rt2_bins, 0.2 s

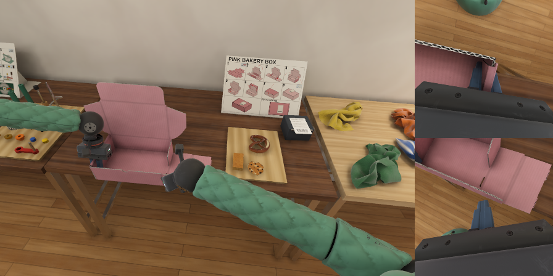R 593 -199 889, 50 36 -79, 59 -81 0, 0. L 655 130 802, -32 2 -95, 0 100 2, 9. Base. Camera 128 -333 1528, 73 4 -68, 9 -100 3

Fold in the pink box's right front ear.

0 128 130 98 128 128 127 254 128 128 128 128 128 128 255 128 128 128
